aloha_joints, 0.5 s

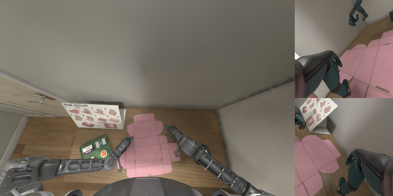R joints -33 48 -31 127 -4 -39 30, 242 -170 152, 1 0 -100, 87 50 1, 29, tips 16 16 107, 16 77 108, 6 43 74, -10 40 66. L joints 13 56 -103 109 -66 -47 110, 171 142 81, 19 -15 -97, -81 54 -24, 29, tips 16 -16 107, 16 -77 108, 6 -43 74, -10 -40 66. Torso joints 713. Base. Head 0 69. Camera 216 0 951, 36 0 -93, 0 -100 0
[0.226, 0.971, -1.792, 1.905, -1.146, -0.815, 1.913, 0.30, 0.016, -0.016, 0.107, 0.016, -0.077, 0.108, 0.006, -0.043, 0.074, -0.010, -0.040, 0.066, -0.572, 0.831, -0.549, 2.208, -0.066, -0.676, 0.529, 0.30, 0.016, 0.016, 0.107, 0.016, 0.077, 0.108, 0.006, 0.043, 0.074, -0.010, 0.040, 0.066, 0.713, 0.000, 0.000, 0.000, -0.002, 1.200]

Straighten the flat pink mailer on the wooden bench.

[0.294, 1.021, -1.878, 1.885, -1.181, -0.811, 1.996, 0.30, 0.016, -0.016, 0.107, 0.016, -0.077, 0.108, 0.006, -0.043, 0.075, -0.010, -0.040, 0.067, -0.572, 0.832, -0.549, 2.209, -0.065, -0.677, 0.529, 0.30, 0.016, 0.016, 0.107, 0.016, 0.077, 0.108, 0.006, 0.043, 0.075, -0.010, 0.040, 0.066, 0.713, 0.000, 0.000, 0.000, -0.001, 1.200]
